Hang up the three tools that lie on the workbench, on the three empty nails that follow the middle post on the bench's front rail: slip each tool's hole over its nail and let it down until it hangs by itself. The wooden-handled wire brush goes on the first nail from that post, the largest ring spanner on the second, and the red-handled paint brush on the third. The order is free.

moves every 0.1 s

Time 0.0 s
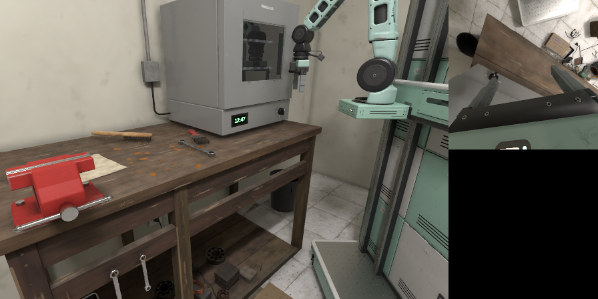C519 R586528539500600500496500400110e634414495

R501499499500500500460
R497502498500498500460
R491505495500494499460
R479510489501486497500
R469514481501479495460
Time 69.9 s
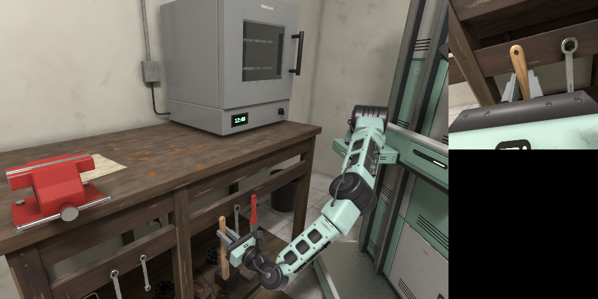C519 R498638431433487573574500567021e598591412

hold
hold
hold
R501499501
R501499502
hold
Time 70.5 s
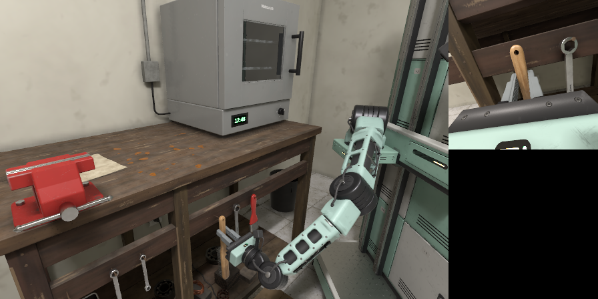C519 R498638432433487573574500568021e598591412

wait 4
R500498500
hold
hold
R500499501
hold
hold
hold
R500499501
R499499502
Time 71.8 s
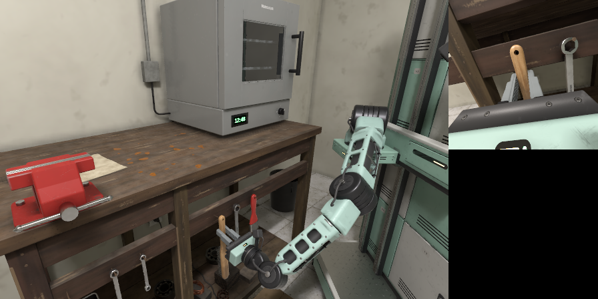C519 R497638432433487573574500568021e598591412

R497499504
R495499506
R494500507
R494500507
R495501506
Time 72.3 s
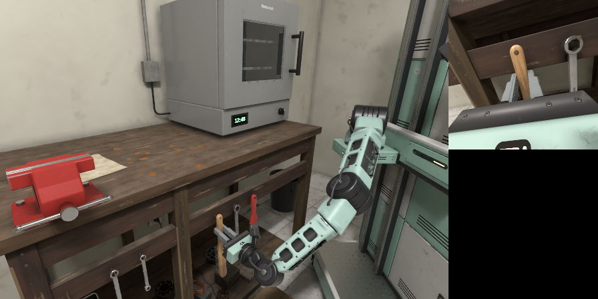C519 R495639435433487573574500567021e596592414

R496501505
R497501504
R498500503
R499500502
hold
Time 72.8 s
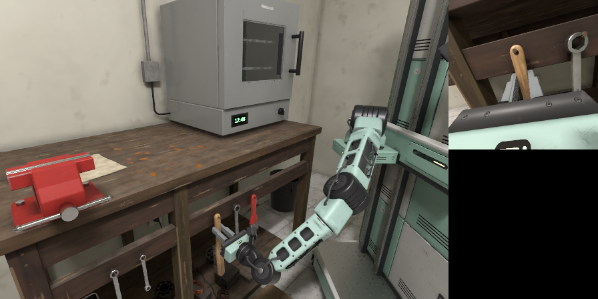C519 R493639437433487573574500568021e594593415

hold
hold
R500499499500500501527
hold
R501499500
hold
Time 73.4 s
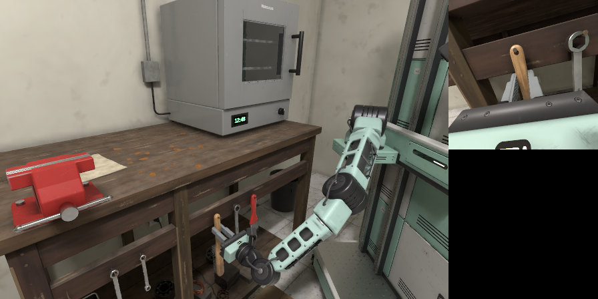C519 R493640437433486573574500568021e594593416

hold
hold
R504498496
R510497489
R518491480500500500532
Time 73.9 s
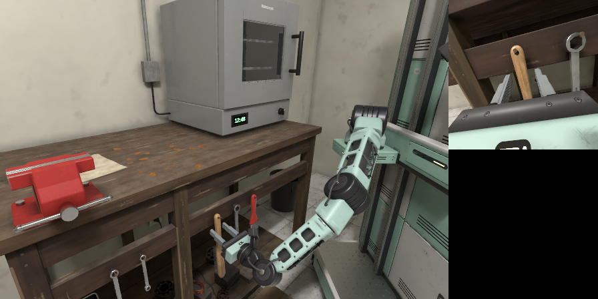C519 R495639435433486573574500568048e595592414

R525483472
R529474467
R531469466
R528469471
R522475476
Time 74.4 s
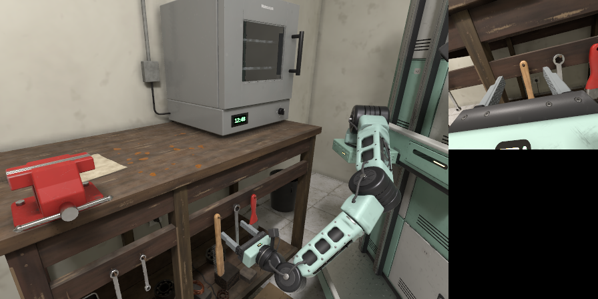C519 R508628420433486573573500568080e608581403

R514484486
R507492493
hold
hold
hold
